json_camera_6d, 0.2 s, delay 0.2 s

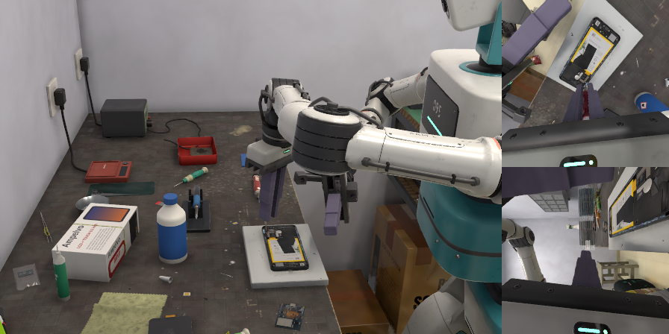R 154 117 1122, -20 45 -87, 15 89 42, 0. L 37 93 1206, -10 88 47, -67 29 -68, 11. Base. Camera 646, 1 -91 -41
{"right": {"position": [0.154, 0.117, 1.122], "rotation": [-0.968, 0.051, 0.246, 0.154, 0.894, 0.421], "gripper": 0.000}, "left": {"position": [0.037, 0.093, 1.206], "rotation": [0.734, 0.383, -0.560, -0.672, 0.292, -0.680], "gripper": 0.011}, "base": [0.000, 0.000, 0.000]}

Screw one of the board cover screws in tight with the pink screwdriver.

{"right": {"position": [0.154, 0.117, 1.122], "rotation": [-0.968, 0.052, 0.246, 0.155, 0.894, 0.420], "gripper": 0.000}, "left": {"position": [0.033, 0.096, 1.206], "rotation": [-0.109, 0.498, -0.860, -0.994, -0.054, 0.094], "gripper": 0.000}, "base": [0.000, 0.000, 0.000]}
